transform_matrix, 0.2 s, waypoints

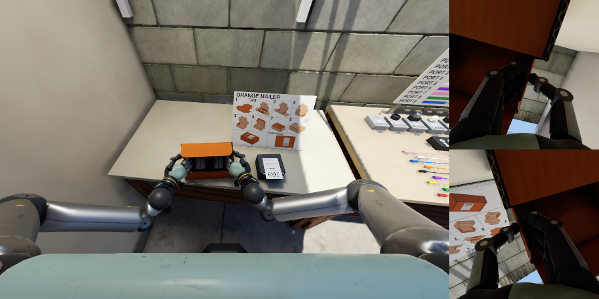R 555 -29 921, 92 34 -19, -31 94 17, 0, tips 0 -16 143, 23 -1 145, 0 1 146, -23 3 147. L 545 186 922, 96 -20 -17, 17 97 -17, 0, tips 0 15 144, 23 0 145, 0 -2 145, -23 -4 146. Base. Head 0 52. Camera 128 1 1495, 62 0 -79, 0 -100 0
right matrix: -0.234 -0.307 0.923 0.555 0.104 0.936 0.337 -0.029 -0.967 0.175 -0.187 0.921; gripper: 0.000; thumb: 0.000 -0.016 0.143; index: 0.023 -0.001 0.145; middle: 0.000 0.001 0.146; ring: -0.023 0.003 0.147
left matrix: -0.200 0.173 0.964 0.545 -0.130 0.971 -0.201 0.186 -0.971 -0.166 -0.172 0.922; gripper: 0.000; thumb: 0.000 0.015 0.144; index: 0.023 0.000 0.145; middle: 0.000 -0.002 0.145; ring: -0.023 -0.004 0.146
base: 0.000 0.000 0.000
head: 0.000 0.902

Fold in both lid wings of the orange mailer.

right matrix: -0.146 -0.376 0.915 0.553 0.049 0.921 0.387 -0.032 -0.988 0.101 -0.116 0.913; thumb: 0.000 -0.011 0.142; index: 0.023 -0.002 0.144; middle: 0.000 -0.002 0.144; ring: -0.023 -0.002 0.144
left matrix: -0.121 0.243 0.962 0.541 -0.061 0.966 -0.252 0.188 -0.991 -0.089 -0.102 0.914; thumb: 0.000 0.012 0.142; index: 0.023 0.001 0.145; middle: 0.000 0.003 0.143; ring: -0.023 0.001 0.144
